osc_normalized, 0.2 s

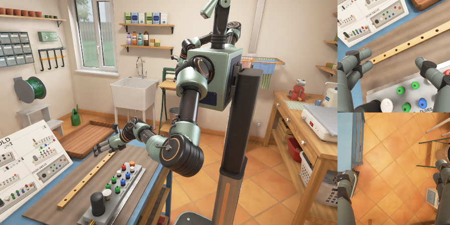R 433 -369 444, 41 -15 -90, 32 -90 29, 126, tips 0 -75 146, 12 74 147, -12 74 147. L 422 382 216, 73 19 -66, -13 -91 -40, 69, tips 0 44 146, 12 -43 147, -12 -42 147. Base. Camera -192 910 745, 43 -81 -39, -88 -48 3

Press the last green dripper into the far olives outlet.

[0.003, -0.001, -0.001, 0.000, 0.000, 0.000, -1.00, 0.000, 0.000, 0.000, 0.000, 0.000, 0.000, 0.000, 0.000, 0.000, 0.028, 0.006, 0.038, -0.009, -0.023, 0.015, -0.11, 0.000, 0.000, 0.000, 0.000, 0.000, 0.000, 0.000, 0.000, 0.000, 0.000, 0.000, 0.000]
